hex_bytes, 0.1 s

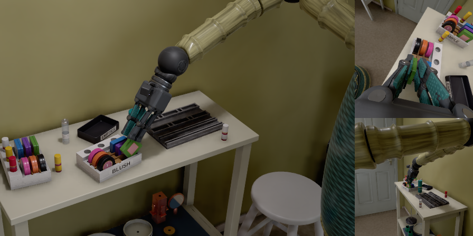R -72 847 1286, -44 79 -43, -70 0 72, 15. Base. Camera 953, 3 52 85, 100 -6 0

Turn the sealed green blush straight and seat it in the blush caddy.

81B80780A7FE7187FDE98800800800
